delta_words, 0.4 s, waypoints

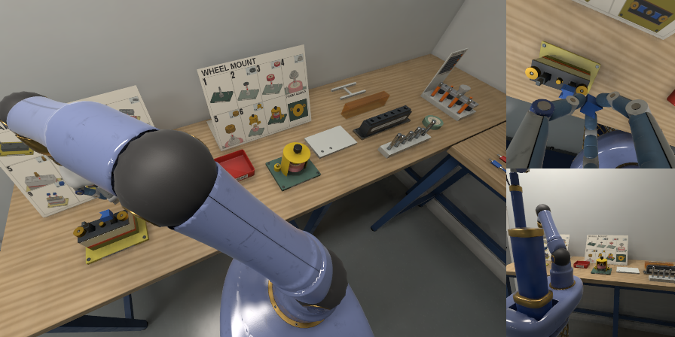R -361 493 278, 1 100 -2, 96 0 28, 19, tips 0 -16 146, 15 9 146, -16 10 145. Base. Head -14 54. Camera 666, 0 81 59, 100 0 0

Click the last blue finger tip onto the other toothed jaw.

R left 70 down 11 near 54 ccw 8 tipleft 1 close 15t500506497i489495495m510496495 B500500500
